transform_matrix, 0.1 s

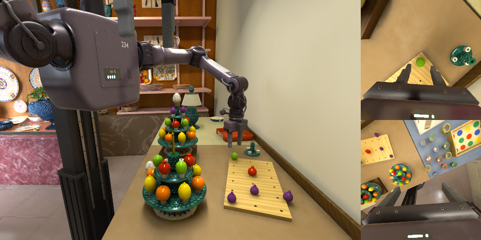R 393 -204 1352, 0 0 -100, 0 -100 0, 110. L 469 378 954, 0 0 -100, 63 78 0, 50. Base. Camera 562 -474 1290, -39 89 -25, 92 40 -2
right matrix: 1.000 0.000 -0.002 0.393 0.000 -1.000 0.000 -0.204 -0.002 0.000 -1.000 1.352; gripper: 0.110
left matrix: -0.779 0.627 0.001 0.469 0.627 0.779 0.002 0.378 0.001 0.002 -1.000 0.954; gripper: 0.050
base: 0.000 0.000 0.000

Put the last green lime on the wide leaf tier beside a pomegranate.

right matrix: 1.000 0.000 -0.001 0.393 0.000 -1.000 0.001 -0.204 -0.001 -0.001 -1.000 1.352
left matrix: -0.779 0.627 0.000 0.469 0.627 0.779 0.002 0.378 0.001 0.002 -1.000 0.950
